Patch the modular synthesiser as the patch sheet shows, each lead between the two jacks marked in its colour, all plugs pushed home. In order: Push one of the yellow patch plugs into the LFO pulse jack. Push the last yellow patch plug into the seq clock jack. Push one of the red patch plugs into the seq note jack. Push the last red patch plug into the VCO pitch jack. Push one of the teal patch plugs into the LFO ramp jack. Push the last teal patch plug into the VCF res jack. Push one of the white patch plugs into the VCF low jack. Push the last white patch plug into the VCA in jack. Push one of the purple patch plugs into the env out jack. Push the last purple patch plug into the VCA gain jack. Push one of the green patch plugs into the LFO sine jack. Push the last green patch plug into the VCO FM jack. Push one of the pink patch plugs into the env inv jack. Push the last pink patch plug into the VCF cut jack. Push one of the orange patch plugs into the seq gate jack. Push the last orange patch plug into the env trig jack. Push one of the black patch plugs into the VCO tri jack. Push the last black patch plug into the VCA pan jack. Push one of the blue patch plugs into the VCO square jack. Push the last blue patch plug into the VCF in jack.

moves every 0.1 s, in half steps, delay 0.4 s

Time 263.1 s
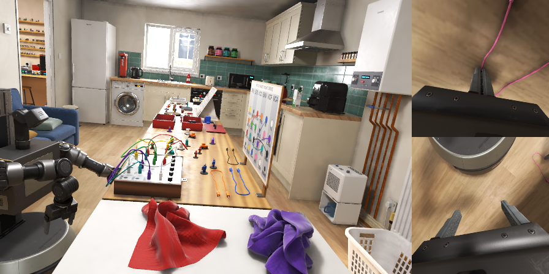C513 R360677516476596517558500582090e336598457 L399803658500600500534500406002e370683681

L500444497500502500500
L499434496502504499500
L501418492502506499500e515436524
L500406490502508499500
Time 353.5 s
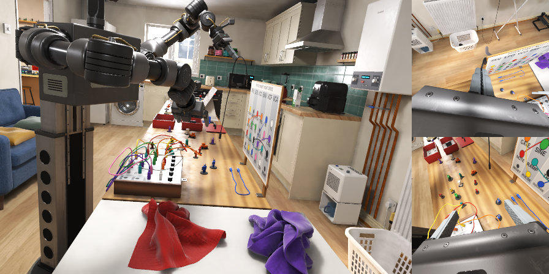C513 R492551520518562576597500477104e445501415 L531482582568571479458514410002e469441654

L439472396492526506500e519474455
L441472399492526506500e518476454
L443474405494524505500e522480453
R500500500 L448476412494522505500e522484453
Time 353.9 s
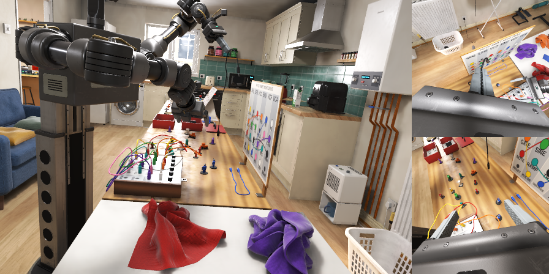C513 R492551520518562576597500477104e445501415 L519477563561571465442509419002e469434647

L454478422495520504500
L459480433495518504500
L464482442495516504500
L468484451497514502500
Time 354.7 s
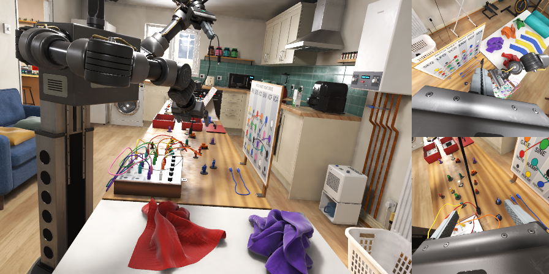C513 R492551520518562576597500477104e445501415 L501468533546571446423501437002e475427631

L495496494
hold
hold
hold
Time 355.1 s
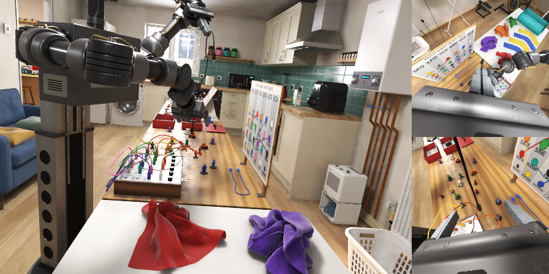C513 R492551520518562576597500477104e445501415 L498467527542571443420500440002e475425628

hold
hold
hold
hold
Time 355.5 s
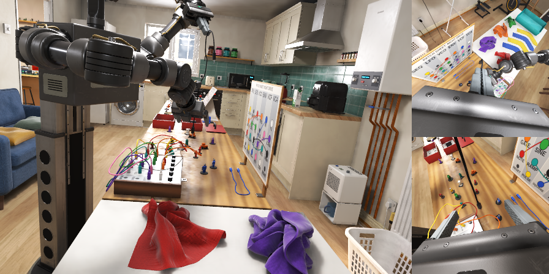C513 R492551520518562576597500477104e445501415 L498466527542570443419500441002e476426628

hold
hold
hold
R502502513
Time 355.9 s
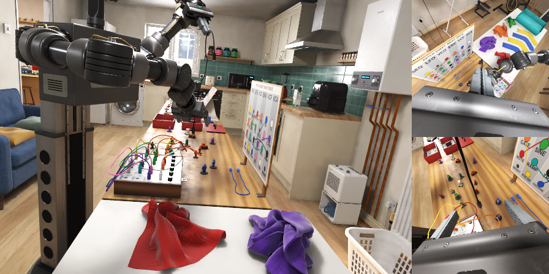C513 R492551520518562576597500477104e445501415 L498466527542570443419500441002e476426628

R507504530
R512508549 L500500500
R515510559
R513510563
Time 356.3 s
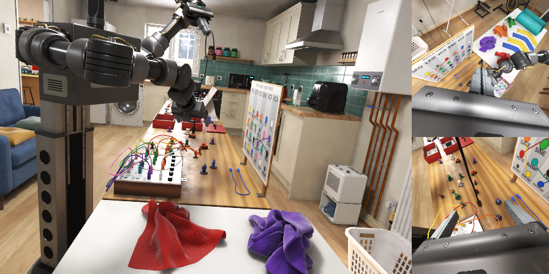C513 R492551521518562576597500477104e445501416 L498466527542570443419500441002e476426628

R512508559500500500476
R511508547e523500540
R508506534 Le494496499
R505502519
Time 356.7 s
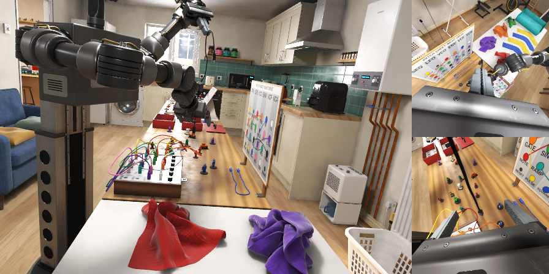C513 R495553531518562576597500477104e450503424 L498466527542570443419500441002e476426628

hold
hold
R499500498500500500460
R499500498500500500460
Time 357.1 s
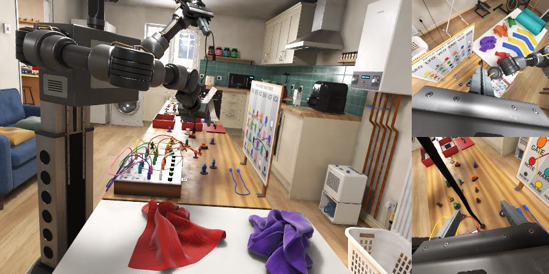C513 R496553539518562577597500477080e454503431 L498466527542570443419500441002e475425628

R500500500500500500460
R500500500500500500462
hold
hold
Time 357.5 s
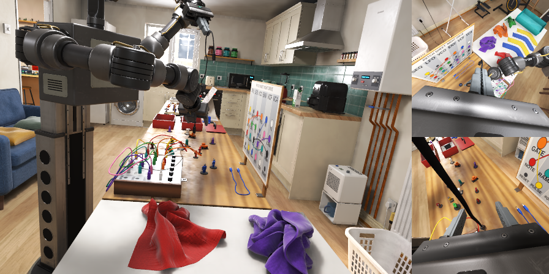C513 R496554538518562576597500477052e454503431 L498466527542570443419500441002e475425628

hold
R500506497491500502500
R500512497482500503500
R499518498472500506500
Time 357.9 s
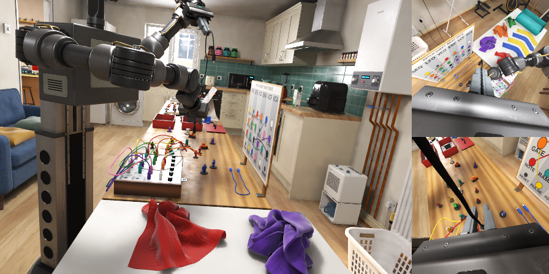C513 R496554539518562576597500477014e454503431 L498466527542570443419500441002e475425628

R498522497466500508500
R498522497464500509500
R498520494466500508500
R498518494470500507500
R499512496478500504510
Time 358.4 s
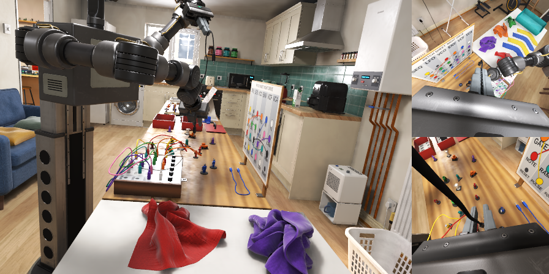C513 R496556538516571568597500477014e457496437 L498466527542571443419500441002e475425628

hold
R499502498496500501500
hold
hold
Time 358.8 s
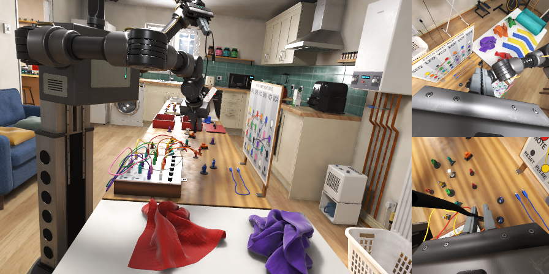C513 R496560537512585552597500477014e461489448 L498466527542570443419500441002e475425628

hold
hold
hold
hold
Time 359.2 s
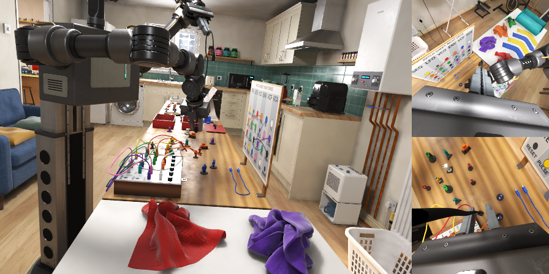C513 R496561537512587549597500477024e461488449 L498466527542570443419500441002e475425628

hold
R500502497
R499502496
R499502496
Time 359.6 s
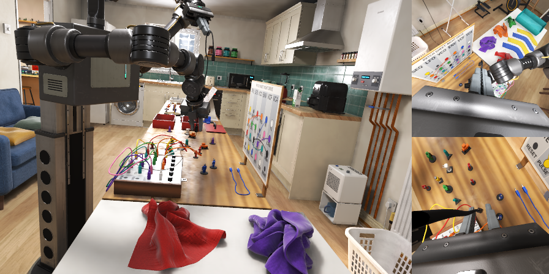C513 R496561537512587549597500477024e461488449 L498466527542570443419500441002e475425628

hold
hold
R497500500500500500476
hold
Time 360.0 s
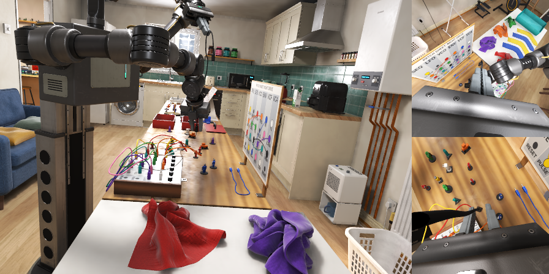C513 R496561536512587549597500477024e461488448 L498466527542570443419500441002e475425628

R500500500
hold
hold
hold
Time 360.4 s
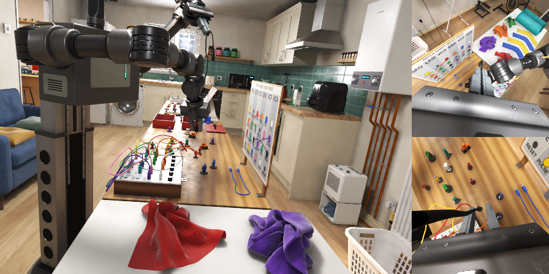C513 R496561536512587549597500477024e461488448 L498466527542570443419500441002e475425628

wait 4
R484500489500492500500 L499516498500508500500
R469500479500480500500 L499536498500518500500
R449500463500468500500 L499560498500530500500
R438500454500458500500 L500576497500540500500
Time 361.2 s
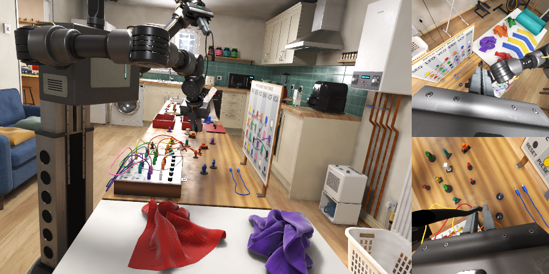C513 R496561536512587549597500477012e461488448 L498466527542570443419500441002e475425628

R418500442498446501500 L499596498500552500500
R406500433498438501500e475476444 L499610498500558500500e559600538
R396500423498432501500e473470445 L497620500500564500500e555606533
R394500423500430500500e472470451 L496622501500564500500e550600522
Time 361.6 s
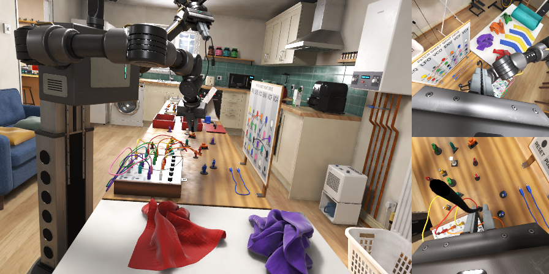C513 R489561531505587550600500491012e459488441 L498474527534570438412500452002e482434632

R398504425500432500500e477474460 L494620502498564501500e546594511
R407512430500438503500 L496614501498560501500
R424526440500450503500 L497600502500554500500
R441536452498460501500 L498584504500544500500
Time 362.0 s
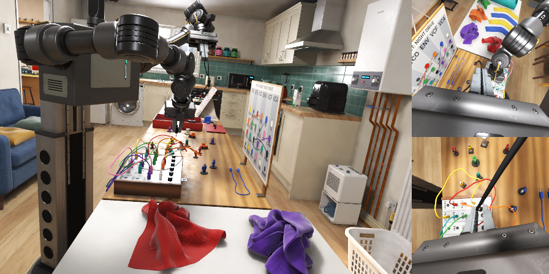C513 R471561518485587547595499531012e454483430 L497496527508571430401500489002e493453638

R459536469500472500500 L498560504500532500500
R471530479500482500500 L497542502500522500500
R484518489500492500500 L498520501500512497500
hold
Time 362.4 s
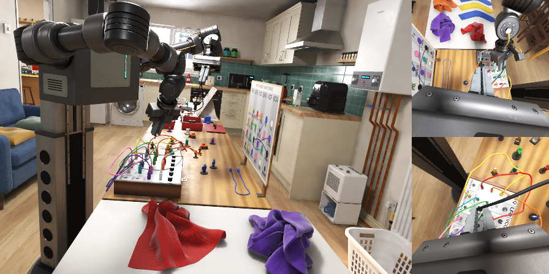C513 R455564506469587538577499564012e451482426 L497517527481570432404500527002e500466637

hold
L500500500500500500500
hold
hold
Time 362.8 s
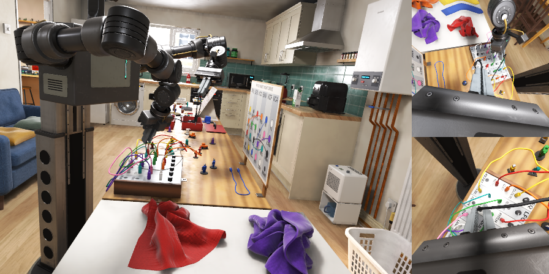C513 R450569502464587535569499572012e451484425 L496524527472571435408500540002e502469635

hold
hold
R500516500 L499514498
R498534501 L500532500
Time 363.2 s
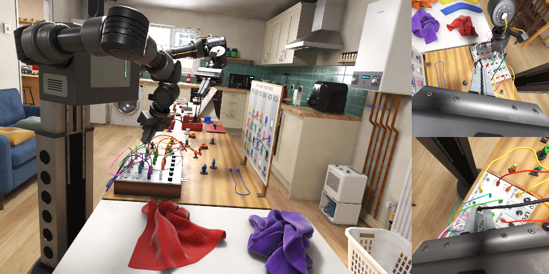C513 R450569502464587535569500572012e451484425 L496524527472571435408500540002e502469635

R498554501 L500550500e508520497
R500560503 L500556500e508522494
R500554500 L500548500
R498538501500500500500 L498534501
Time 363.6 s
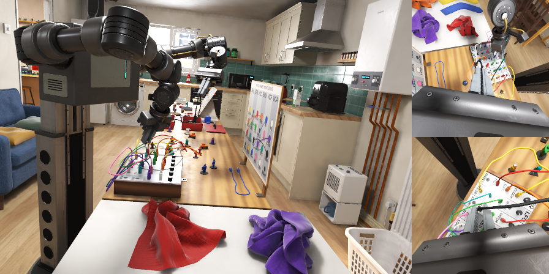C513 R450571502465587534569499572012e451486425 L496526527472571435408500540002e503470635

R500522500 L498520501
R498510501
hold
L500500500
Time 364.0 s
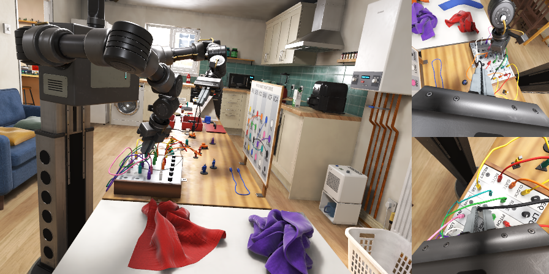C513 R450581502464587535569500572012e452493427 L497535527472571435408500540002e504474634

R500500500
hold
hold
hold
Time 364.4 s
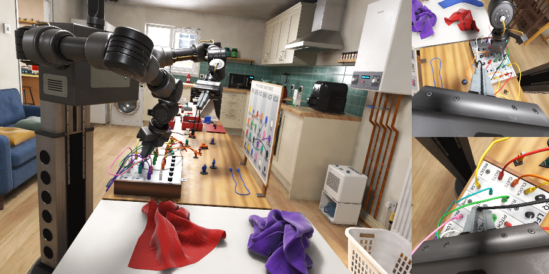C513 R450583502464587535569500572012e453495427 L496537527472571435408500540002e504475634

R500504500
R499506498
R497510500
R500512500
R500514500
R500516500
R500516500e504506505
R500518500e505506506
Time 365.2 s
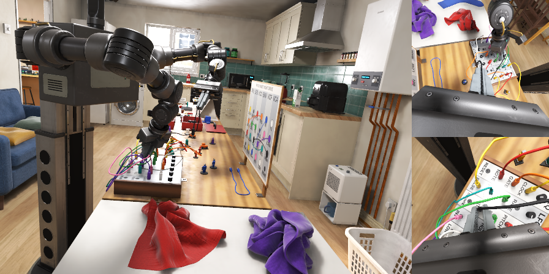C513 R450585502464587535569500572012e453496427 L496537527472571435408500540002e504475634

R500520500
R500522500
R500522500
R500520500
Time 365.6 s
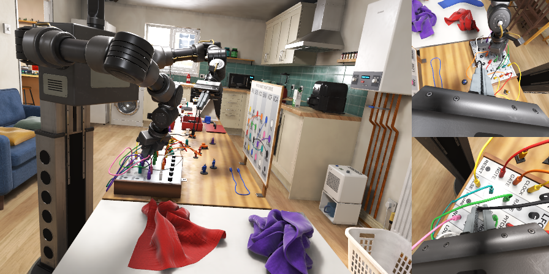C513 R450588503464587535569500572012e453497428 L496537527472571435408500540002e504475634

hold
R500518500
R500510500
R500500500
